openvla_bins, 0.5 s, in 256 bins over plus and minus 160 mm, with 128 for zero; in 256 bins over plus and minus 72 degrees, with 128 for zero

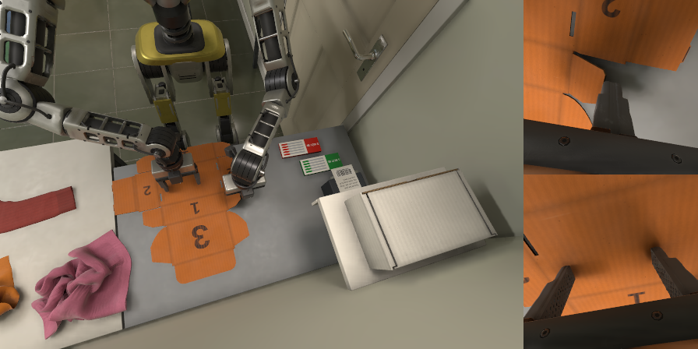R -255 30 752, -5 53 85, 96 -22 19, 90. L -60 52 734, -13 34 93, 95 -22 21, 0. Base. Camera 757, 11 -34 -93

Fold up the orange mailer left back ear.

128 128 128 128 128 128 209 87 135 111 125 116 132 1 128 128 128
